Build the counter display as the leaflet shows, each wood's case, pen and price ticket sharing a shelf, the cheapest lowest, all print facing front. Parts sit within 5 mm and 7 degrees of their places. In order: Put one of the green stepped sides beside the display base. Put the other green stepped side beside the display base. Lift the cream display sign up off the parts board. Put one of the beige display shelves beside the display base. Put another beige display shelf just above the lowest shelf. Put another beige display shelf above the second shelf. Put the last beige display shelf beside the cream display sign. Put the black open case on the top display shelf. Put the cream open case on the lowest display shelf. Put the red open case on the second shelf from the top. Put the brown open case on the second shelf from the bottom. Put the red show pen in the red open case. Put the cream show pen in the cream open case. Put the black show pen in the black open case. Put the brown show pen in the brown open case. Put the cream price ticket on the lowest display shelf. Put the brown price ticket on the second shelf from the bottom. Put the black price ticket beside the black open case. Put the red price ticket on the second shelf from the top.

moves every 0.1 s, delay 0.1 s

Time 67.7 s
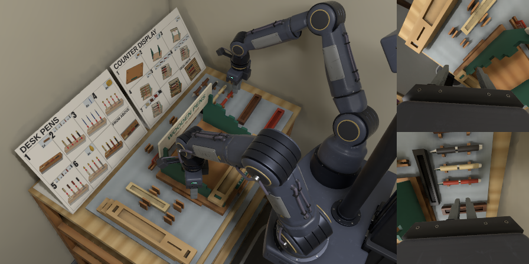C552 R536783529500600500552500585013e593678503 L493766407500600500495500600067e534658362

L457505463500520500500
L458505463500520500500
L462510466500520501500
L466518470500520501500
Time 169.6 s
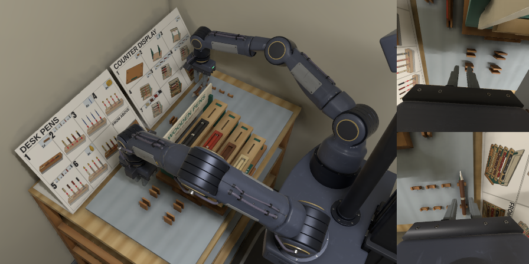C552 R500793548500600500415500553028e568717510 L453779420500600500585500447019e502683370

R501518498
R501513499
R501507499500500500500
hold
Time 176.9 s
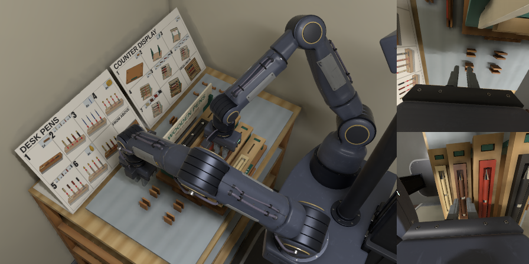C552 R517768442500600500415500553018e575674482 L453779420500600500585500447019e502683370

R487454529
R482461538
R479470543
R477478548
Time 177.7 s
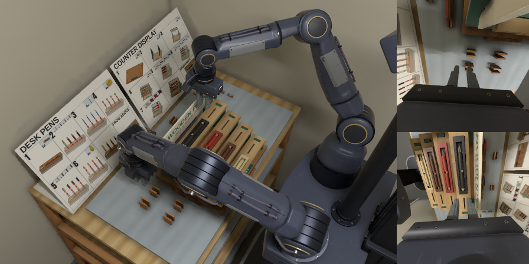C552 R501741473500600499415501553018e578675488 L453779420500600500585500447019e502683370

R476500550
R479517545e477529510
R483533536e481530512
R490547523e487526513
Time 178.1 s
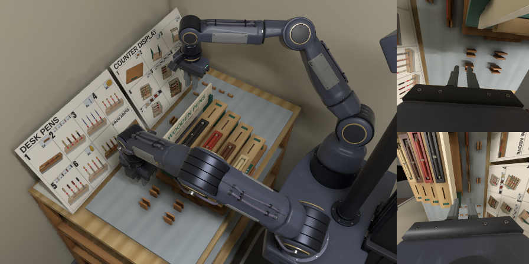C552 R491742493501600499415501553018e570684491 L453779420500600500585500447019e502683370

R495553512
R499557504
R500557501
R501558499
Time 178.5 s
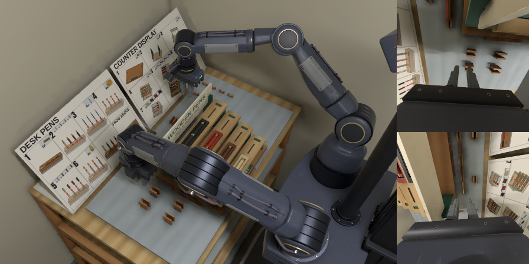C552 R488763500501600500415501553018e566693495 L453779420500600500585500447019e502683370

R501554499
R501542499
R501530500
R501515500
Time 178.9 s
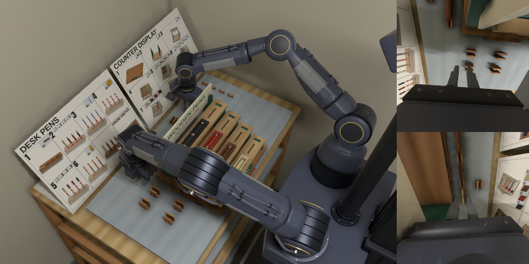C552 R488784500501600500415501553018e563701498 L453779420500600500585500447019e502683370

hold
R501499499
hold
hold
hold
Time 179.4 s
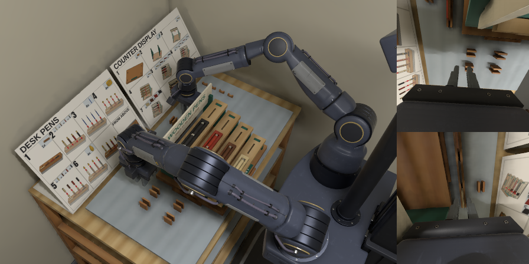C552 R488789500500600500415500553018e562703498 L453779420500600500585500447019e502683370

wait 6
R502509499
R502518499
R502522499
R501517500
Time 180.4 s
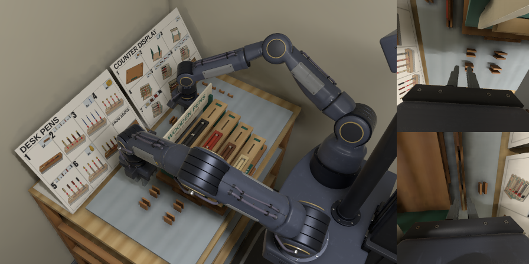C552 R488793500500600500415500553018e561705499 L453779420500600500585500447019e502683370

R501510499
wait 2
R501499500500500500482
hold
R501499500
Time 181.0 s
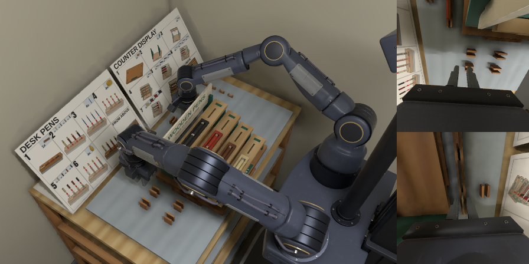C552 R488797499500600500415500553018e560707499 L453779420500600500585500447019e502683370

hold
hold
hold
hold
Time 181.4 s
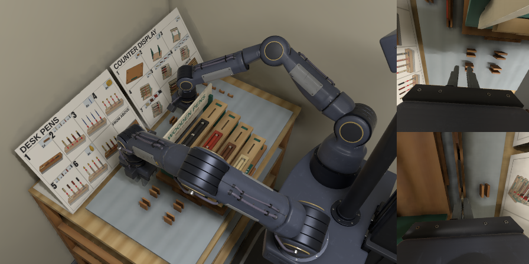C552 R488797499500600500415500553003e560707499 L453779420500600500585500447019e502683370

hold
R501489500 L494500510
R501477500e505493501 L486500521
R501462500 L479501534
R502453500500500500500 L475502541
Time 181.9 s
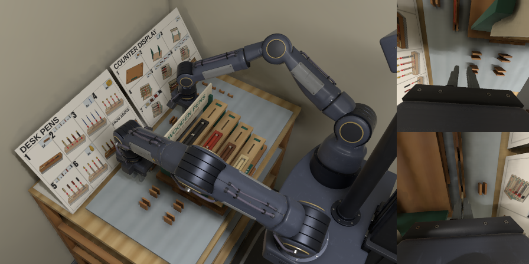C552 R488791500500600500415500553003e561705499 L448779425500600500585500447019e500686374

R501445499 L477503547
R501443499 L481503550
R501441499 L493504553
R502442500 L506504552
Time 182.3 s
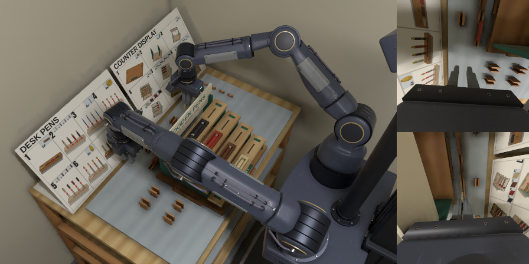C552 R488769500500600500415500553003e565696497 L439780445501600500585499447019e496701390

R503442499 L522504546
R505444497 L535503538
R512447491 L545503530
R521452485499500501500 L550502524
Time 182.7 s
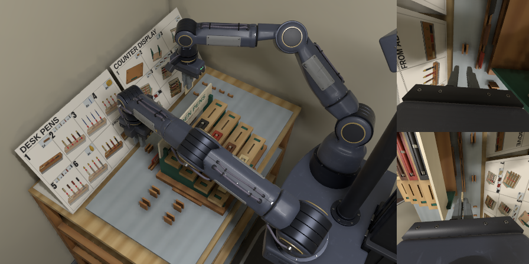C552 R489746499500600500415500553003e567688493 L449782463500600500585500447019e500710404

R533468477498500501500e532474504 L551502518
R541486471497500501500e541474507 L548504514
R545503469497500501500e544476506 L532511509
R546512467497500501500 L515517503
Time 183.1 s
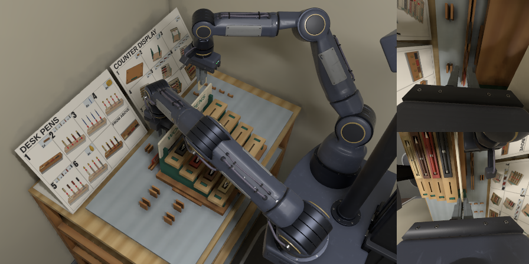C552 R503735490498600497415500553003e580677493 L468784471500600500585500447019e505700406

R544518468497500501500 L503513499
R545519467497500501500
R545519468497500501500 L500499499
R546520468497500501500
